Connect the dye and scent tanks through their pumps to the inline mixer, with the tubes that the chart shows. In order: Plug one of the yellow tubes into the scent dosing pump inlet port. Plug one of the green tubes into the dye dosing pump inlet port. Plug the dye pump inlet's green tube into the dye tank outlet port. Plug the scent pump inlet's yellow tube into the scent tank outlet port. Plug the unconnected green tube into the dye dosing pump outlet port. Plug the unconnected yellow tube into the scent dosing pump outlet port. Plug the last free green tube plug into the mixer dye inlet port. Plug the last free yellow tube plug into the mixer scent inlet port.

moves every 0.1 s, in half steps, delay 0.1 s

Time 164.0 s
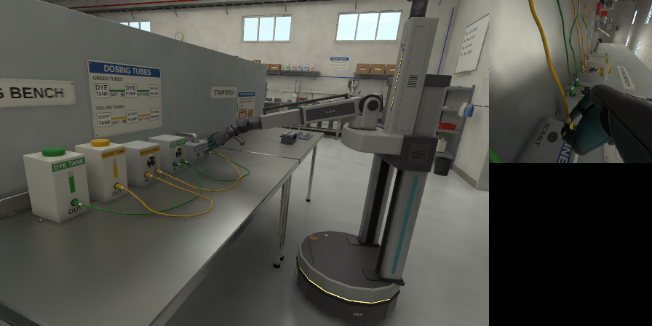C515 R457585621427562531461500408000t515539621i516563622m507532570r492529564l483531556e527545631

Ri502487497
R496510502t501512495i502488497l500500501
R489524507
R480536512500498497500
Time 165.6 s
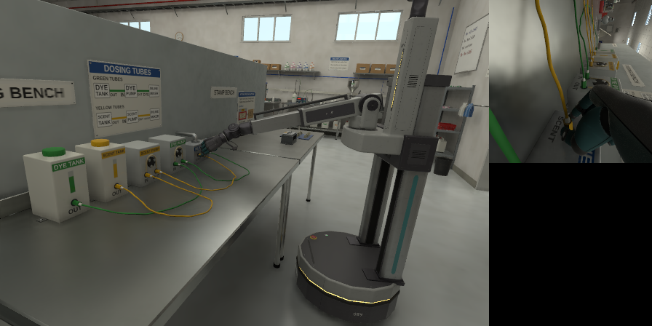C515 R447595626429564529462500407000t516538621i517563622m507532570r492529564l483531556e515554636

Rt503526487i504472489
Rt504529484i506469487
R496498502500498500500
R492498504500496500500
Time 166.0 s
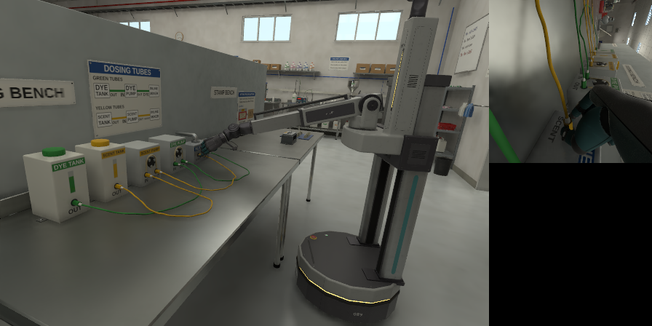C515 R447595626429564529463500407000t516539621i516562622m507532570r492529564l483531556e515554636

R489498507500494500500
R489500507500492500500
R488500508500492500500
R487500510500492500500t500528485
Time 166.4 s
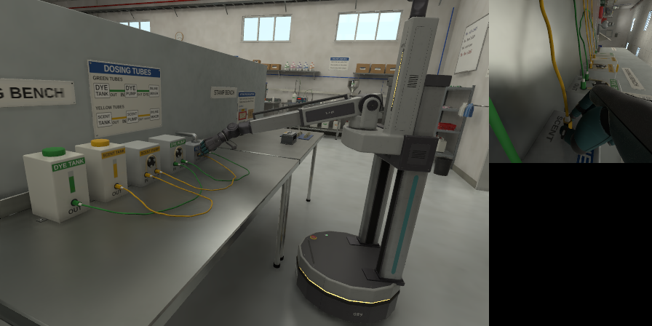C515 R446595626427564525468500405000t519539621i516562622m507532570r492529564l483531556e513553638

R484500510500492500500
R482500511499492502500
R481500513
R480504512t499529483
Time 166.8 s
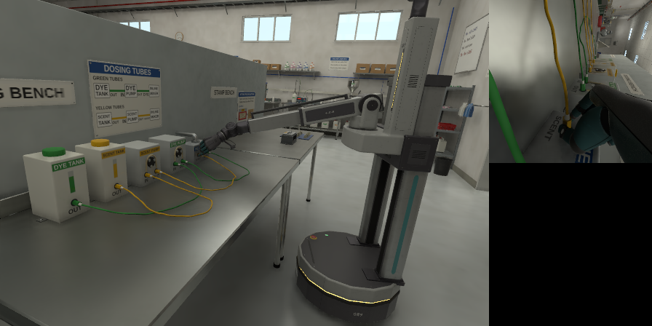C515 R445594626426564520474500404000t521539620i516562622m507532570r492529564l483531556e511553641

R481504510500500500500
R480502512
R478502510
R499500502
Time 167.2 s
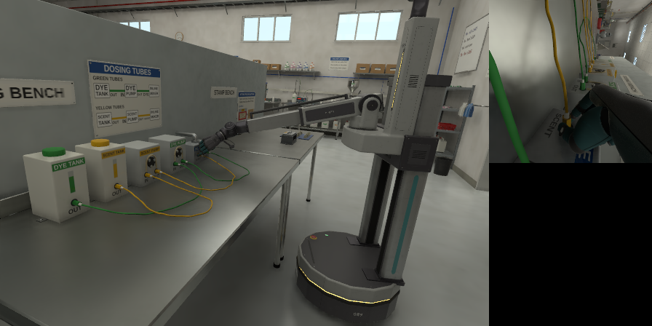C515 R444594627426564519475500403000t524541619i516562622m507532570r492529564l483531556e509553642

hold
hold
hold
hold
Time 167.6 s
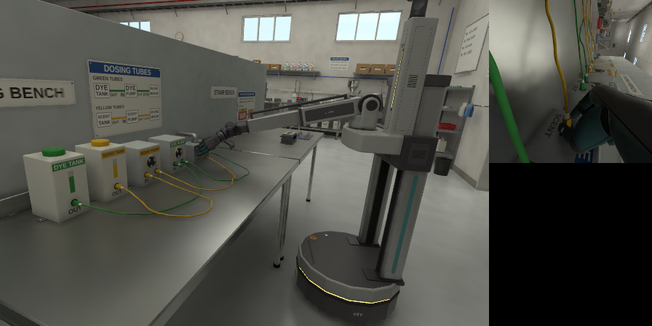C515 R444595627426564520474500403000t523541620i516563622m507532570r492529564l483531556e510553642

hold
R496498502
R499498502
hold
R500498500
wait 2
Rt499515493i503484495
Rt500501500i500501500r500501500
Rt500499500r500500499
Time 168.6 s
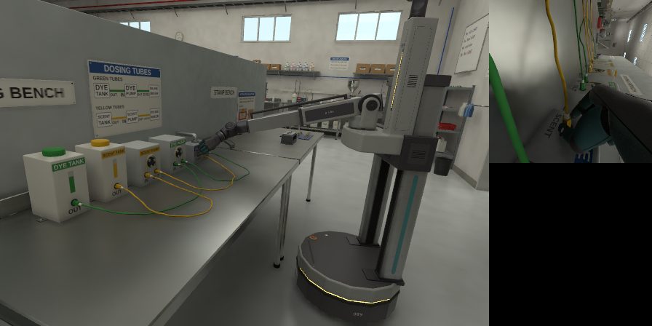C515 R444594627426564520474500403000t523540620i516563622m507532570r492529564l483531556e511553641

Rr500500499
Rt499500499i499500500r500499500
Rt499500499i500501500
Rt499495500i500505500m500500501r500500501l500500501
Rt495487501i500509500m500500503r499501505l500500502
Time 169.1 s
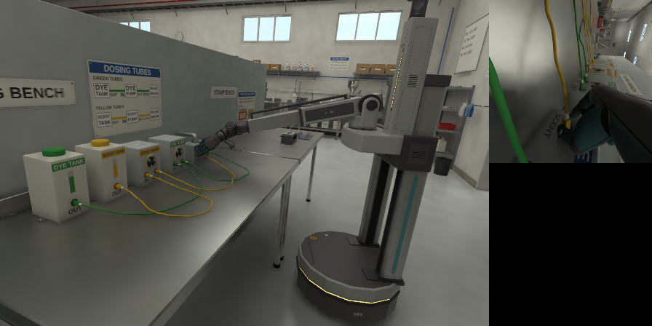C515 R444594627426564520474500403000t523537620i515565622m507532570r493529564l483531556e511553641

Rt493485501m500502510r499501505l499501507
Rt494490501m500501508r499500507l500500507
Rt494493501m499503511r499502509l500501510
Rt493494502i499499501
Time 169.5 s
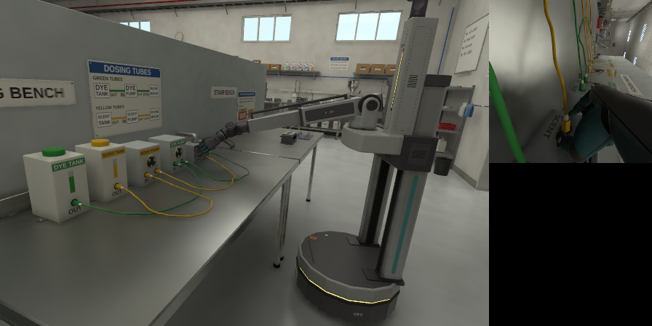C515 R445594626426564520474500403011t520527620i515574622m507533578r492529571l482531563e511553641

R499498504t493494502m499502507l500501504
R500496503t492493502i500497500m500501503r500501502l500501502
R503490503t491493502i500498500m500501503r500500501l500501502
R504484501t491493501
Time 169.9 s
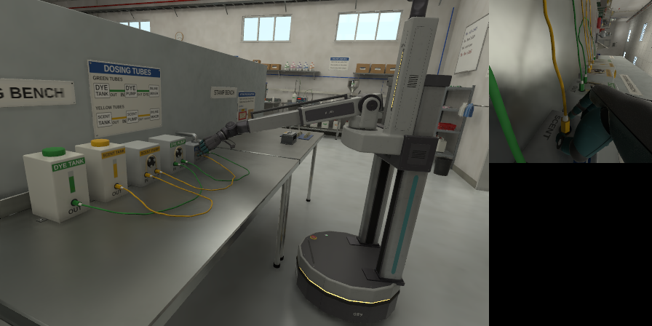C515 R445594626426564520474500403014t518525622i515572623m506535585r491531577l482532568e512552641

R513476498
R525470492l500500501
R545466484t500501500
R567462473t504504500
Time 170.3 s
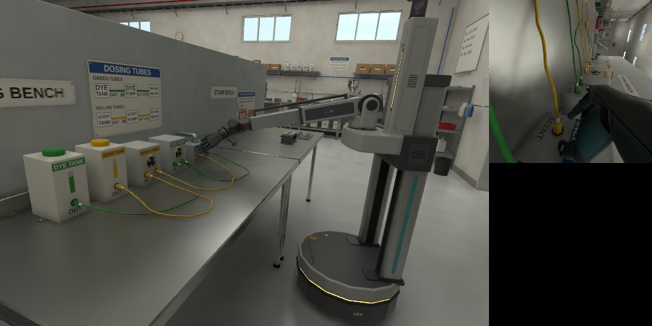C515 R450588625426564520474500404020t510519623i515572623m506536587r491531578l482533570e518546639

R577460468t505504500
R580458468t504503499
R580456468
R577454468
